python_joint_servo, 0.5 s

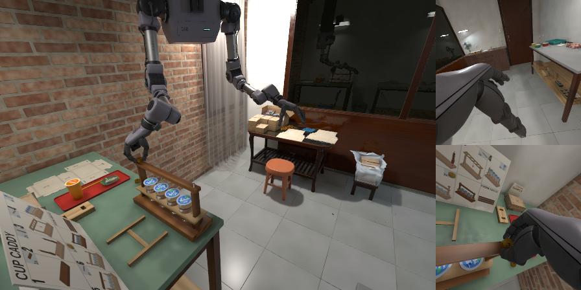R joints 4 4 72 -33 -84 104, 393 -414 1007, -1 -1 -100, -16 -99 1, 21, tips 15 29 124, 22 63 125, 5 66 125, -12 43 56, -28 40 51. L joints -14 10 88 -22 -22 69, 458 353 1050, 45 -22 -87, -75 -62 -23, 96, tips 15 12 123, 26 -105 124, 5 -106 125, -16 -106 122, -40 -102 103. Torso joints 783. Base. Camera 1192 -435 1380, -82 40 -40, 45 89 -3
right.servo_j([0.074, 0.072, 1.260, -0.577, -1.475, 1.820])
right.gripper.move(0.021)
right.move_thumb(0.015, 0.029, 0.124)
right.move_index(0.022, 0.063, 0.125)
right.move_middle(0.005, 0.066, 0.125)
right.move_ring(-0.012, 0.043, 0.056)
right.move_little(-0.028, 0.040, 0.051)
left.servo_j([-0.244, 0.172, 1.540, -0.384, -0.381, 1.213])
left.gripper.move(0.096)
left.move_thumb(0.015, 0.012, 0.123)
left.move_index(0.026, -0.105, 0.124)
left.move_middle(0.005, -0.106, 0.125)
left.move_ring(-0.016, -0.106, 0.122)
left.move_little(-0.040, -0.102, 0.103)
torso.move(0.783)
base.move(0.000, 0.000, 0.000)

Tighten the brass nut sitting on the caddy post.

right.servo_j([0.218, 0.080, 1.088, -0.477, -1.685, 2.155])
right.gripper.move(0.006)
right.move_thumb(0.017, 0.047, 0.118)
right.move_index(0.021, 0.055, 0.123)
right.move_middle(0.005, 0.057, 0.122)
right.move_ring(-0.012, 0.043, 0.055)
right.move_little(-0.027, 0.040, 0.051)
left.servo_j([-0.245, 0.172, 1.541, -0.380, -0.381, 1.209])
